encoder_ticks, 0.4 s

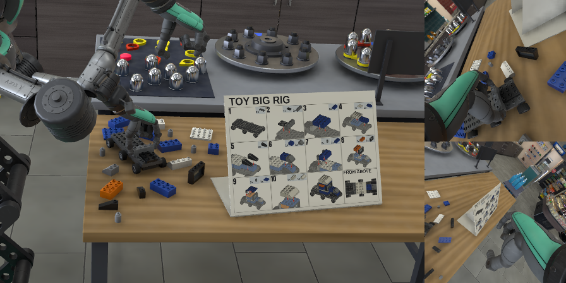R joints 79 39 -42 108 63 -101 35, 499 -131 417, 0 0 -100, 96 29 0, 36, tips 15 12 112, 15 82 114, 6 43 74, -10 40 66, -21 39 59. L joints 13 24 -38 115 -9 -91 67, 437 130 49, 2 -2 -100, -90 -44 -1, 38, tips 14 -10 124, 14 -82 125, 7 -44 63, -10 -43 56, -22 -42 51. Torso joints 303. Base. Camera 344 -1588 969, 14 88 -46, 99 -12 8
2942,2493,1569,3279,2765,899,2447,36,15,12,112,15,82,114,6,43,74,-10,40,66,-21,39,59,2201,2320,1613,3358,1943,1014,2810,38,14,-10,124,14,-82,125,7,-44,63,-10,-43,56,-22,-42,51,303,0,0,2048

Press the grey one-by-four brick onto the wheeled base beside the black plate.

2944,2490,1567,3274,2764,900,2445,37,15,11,112,15,82,113,6,43,74,-10,41,66,-21,39,59,2195,2320,1614,3345,1945,1029,2814,23,17,-37,120,18,-56,120,7,-44,63,-10,-42,56,-21,-41,51,302,0,0,2048
